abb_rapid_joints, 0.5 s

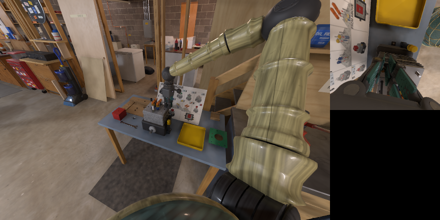R joints 152 43 11 110 -55 -57 -2, 668 -417 215, 0 0 -100, -47 88 0, 12. Torso joints 603. Base. Head -32 38. Camera 123 -47 684, 67 -42 -62, -53 -85 0
MoveAbsJ [151.5,42.9,11.3,110.1,-54.8,-56.8,-1.5], vmax, fine, tool0;
g_MoveTo 12.1;
Set_torso [603.3];
Set_base [0.0,0.0,0.0];
Set_head [-32.1,38.0];

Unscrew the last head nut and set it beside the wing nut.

MoveAbsJ [147.0,50.7,20.7,107.8,-62.2,-64.6,-57.3], vmax, fine, tool0;
g_MoveTo 8.5;
Set_head [-31.9,37.9];
